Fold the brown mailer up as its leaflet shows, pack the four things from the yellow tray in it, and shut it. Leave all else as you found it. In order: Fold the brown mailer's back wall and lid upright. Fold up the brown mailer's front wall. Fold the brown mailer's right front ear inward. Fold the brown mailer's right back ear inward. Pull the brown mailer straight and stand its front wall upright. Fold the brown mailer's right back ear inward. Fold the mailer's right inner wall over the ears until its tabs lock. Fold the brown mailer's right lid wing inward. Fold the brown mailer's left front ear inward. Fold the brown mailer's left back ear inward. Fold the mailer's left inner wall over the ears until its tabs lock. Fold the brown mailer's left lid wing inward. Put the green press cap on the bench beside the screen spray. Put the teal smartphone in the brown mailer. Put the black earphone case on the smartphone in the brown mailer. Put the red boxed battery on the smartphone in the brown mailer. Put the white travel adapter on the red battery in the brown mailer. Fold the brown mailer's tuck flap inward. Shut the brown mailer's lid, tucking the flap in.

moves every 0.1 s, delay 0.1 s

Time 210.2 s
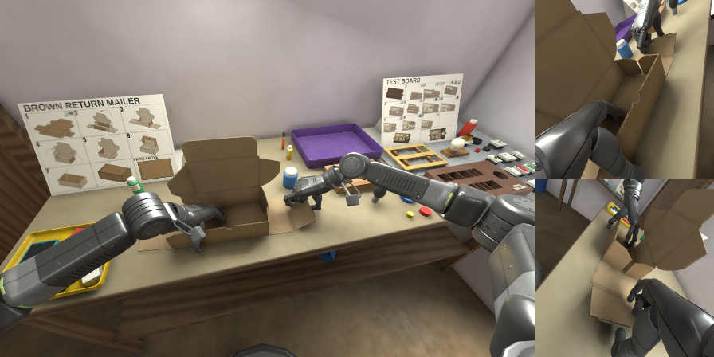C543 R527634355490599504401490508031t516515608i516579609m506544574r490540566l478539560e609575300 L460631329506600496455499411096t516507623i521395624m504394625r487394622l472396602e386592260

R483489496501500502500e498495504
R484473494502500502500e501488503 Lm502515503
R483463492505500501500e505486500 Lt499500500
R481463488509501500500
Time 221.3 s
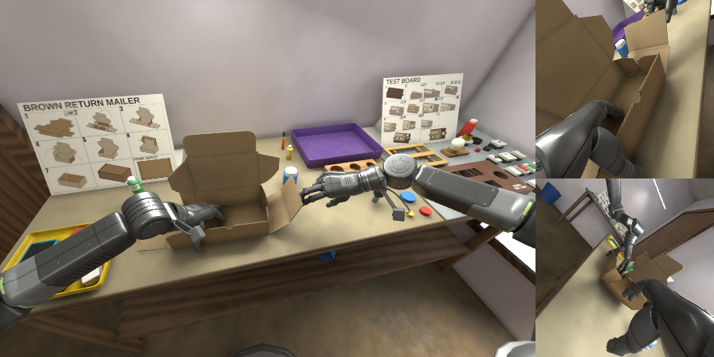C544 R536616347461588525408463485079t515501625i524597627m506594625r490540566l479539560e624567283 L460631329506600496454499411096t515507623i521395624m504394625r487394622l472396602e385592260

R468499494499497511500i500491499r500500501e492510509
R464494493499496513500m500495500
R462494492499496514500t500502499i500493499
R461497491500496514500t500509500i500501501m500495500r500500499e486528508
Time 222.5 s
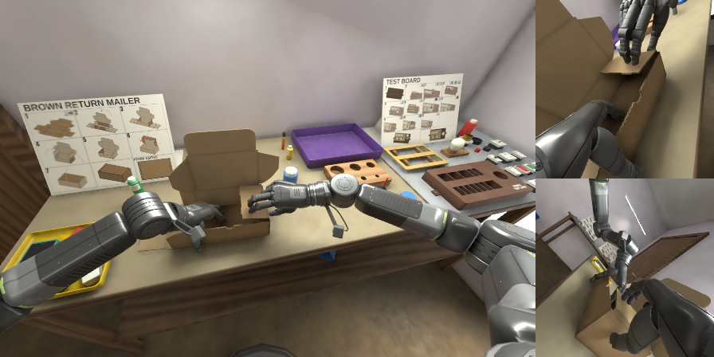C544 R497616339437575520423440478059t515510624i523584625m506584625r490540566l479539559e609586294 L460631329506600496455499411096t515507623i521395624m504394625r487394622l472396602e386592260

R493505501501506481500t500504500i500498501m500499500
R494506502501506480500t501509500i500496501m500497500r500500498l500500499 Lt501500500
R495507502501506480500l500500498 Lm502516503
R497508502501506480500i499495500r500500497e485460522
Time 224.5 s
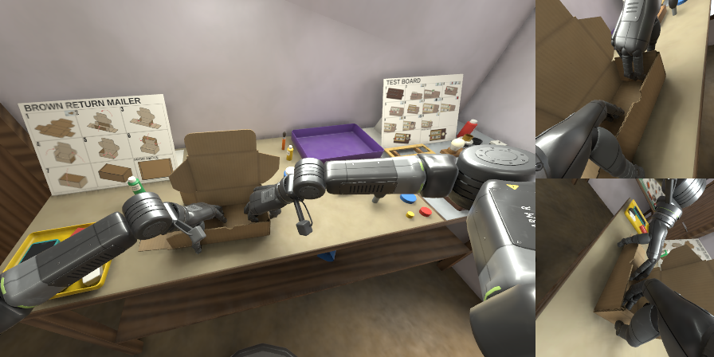C543 R499625341503595530400504497026t515530623i524571625m506571625r490541561l479540556e595558314 L461631329506600496454499411096t516507623i521395624m504393625r487394622l472396602e386592260

R502502501499500500500
Rt501502500
Rt500501500 Lm501517503
R502502501500500500500t500499500i500495499m500497499r500500501
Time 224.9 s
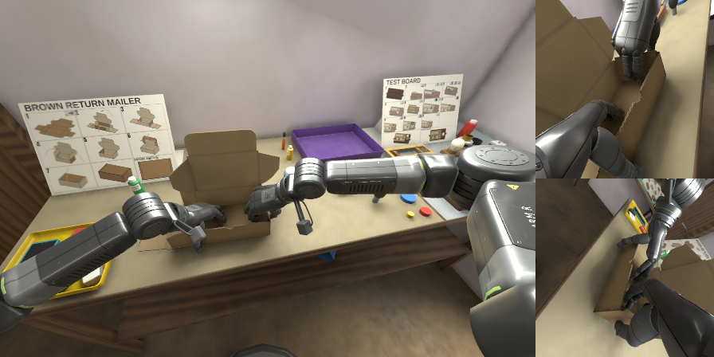C543 R499625341503596529400504497027t515529623i524571625m506571625r490541561l479540556e595558314 L461631329506600496454499411096t516507623i521395624m504393625r487394622l472396602e386592260

R503503501
R503504501
R503505501t500502500i499497500m500498500l500499501 Lt499499500
hold
hold
Ri500496499m500498499 Lt499500500
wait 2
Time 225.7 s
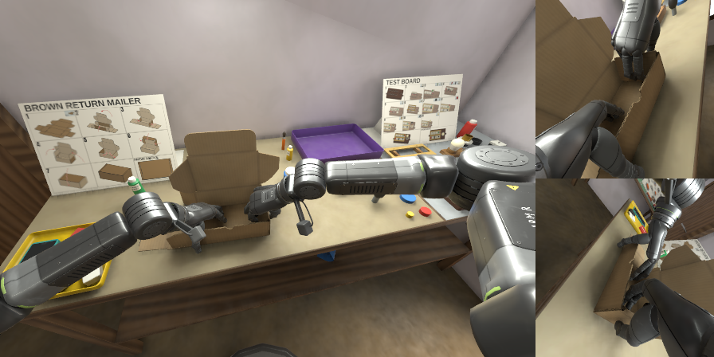C543 R499625342502595530400503497027t515529623i524571625m506571625r490541561l478539556e595559314 L461631330506600496454499411096t515507623i521395624m504393625r487394622l472396602e386592260

Lm502518504
Rr500500502
hold
Lm502518503
hold
hold
hold
hold
hold
Lm502518502
hold
hold
hold
hold
hold
hold
hold
hold
hold
hold
hold
hold
hold
hold
hold
Lm502519503
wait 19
Rm500498500
hold
hold
Rt501502499 Lm502520503
hold
hold
Rt500501500
hold
hold
hold
hold
hold
hold
hold
hold
Ri499497499
hold
hold
hold
hold
hold
hold
hold
hold
hold
hold
hold
hold
hold
hold
Ri500497500
hold
hold
hold
hold
Lm502521502
hold
hold
hold
hold
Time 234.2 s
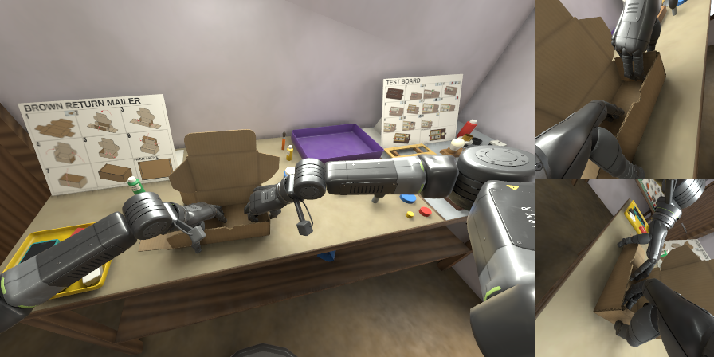C543 R499625341502595530400504497027t515529623i524571625m506571625r490541561l478539556e595559314 L461631330506600496454499411096t515508623i521395624m504394625r487394622l472396602e386592260

Lm502520503
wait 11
Rt499501500
hold
hold
hold
Rt500501499
hold
hold
Rm500497499
Rm500498499r500500501
R502503501499500501500i500499500m500499500
R500502500499499503500t500499500i500501500m500501500
R500503500499499505500 Lm501520503
R501505500499499505500
R501508500499499504500
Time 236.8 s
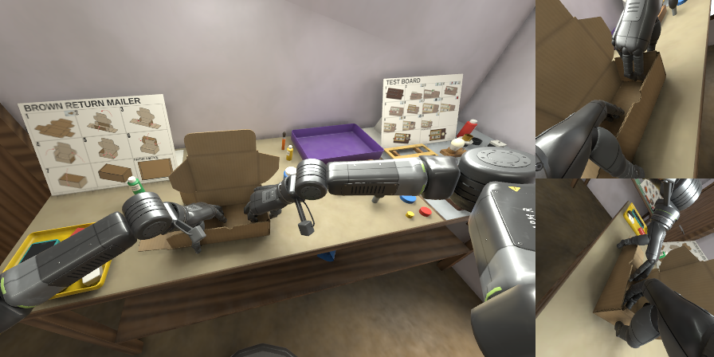C543 R498625341499595530400500496029t515528623i524572625m506572625r490541561l478539556e596559313 L461631330506600496454499411096t515508623i521395624m504394625r487394622l472396602e386592260

R501511500r500500501
R501513500t500501500 Lm502520503
R502515500t500502500
R502515499
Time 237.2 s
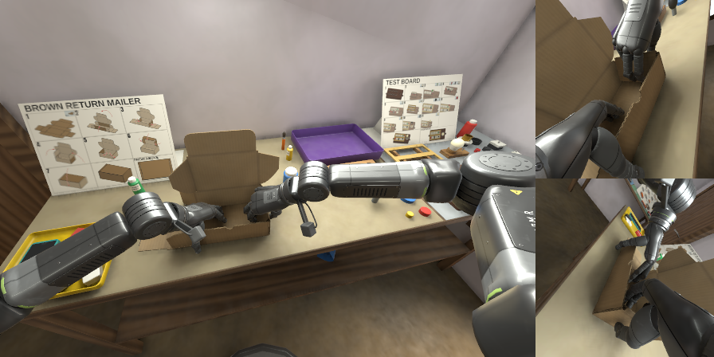C543 R498626342495595530400497495031t514527623i524573625m506572625r489542558l478539556e597561313 L460631330506600496454499411096t515508623i521395624m504394625r487394622l472396602e386592260

Ri500499500r500498505
R503514499t501504499
hold
Rt501505499r501498507
Rt501498501m500499500r501497512l501500503
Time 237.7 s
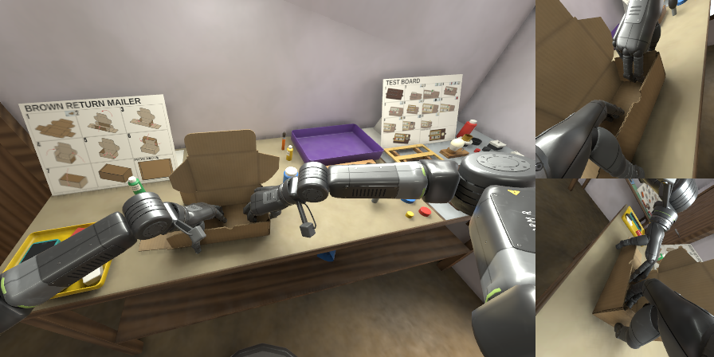C543 R498626342495595531400497495031t514526623i524572625m506572625r489542557l478539556e597561313 L461631330506600496454499411096t515508623i521395624m504393625r487394622l472396602e386592261

R503514499498501498500t501500501i500498500r501498510 Lm502521503
R503514499498501496500t502513497i499492498m500493498r501499507l501500501
R503515499498502495500t503527491i498485496m499487495r500500503l501501498
R504515499497502495500t503532487i498483495m499485494r500501501
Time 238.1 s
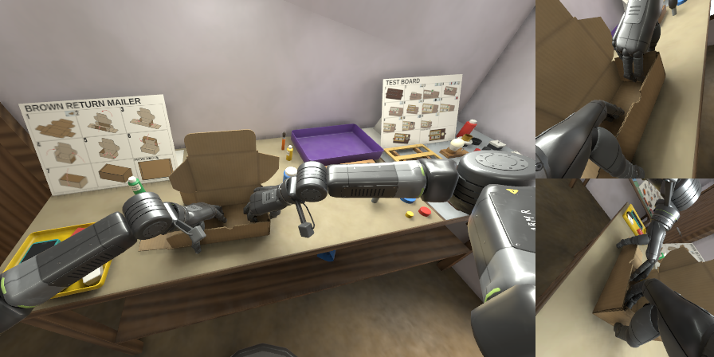C543 R498626342499595532400501496023t515528623i523566624m506566623r490542558l479539558e595560314 L460631330506600496454499411096t515508623i521395624m504393625r487394622l472396602e386592261

Rm499490496r500501500l501501497
R503513499497501499500t504531488i499489497m500491498 Lm502522502
Rr500499500l500500498
R504512499498501501500r500499499l500500498
